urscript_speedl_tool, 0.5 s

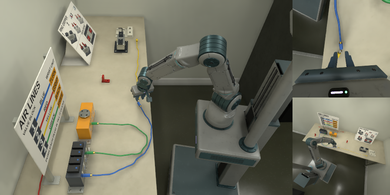R -4 912 893, -13 95 28, -91 -1 -42, 24. Base. Camera 976, 3 71 70, 100 -4 0

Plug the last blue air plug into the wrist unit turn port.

speedl(in_tool([0.023, 0.000, 0.089, 0.00, 0.00, 0.00]), a=5)
rq_move(200)
set_base([0.000, 0.000, 0.000])
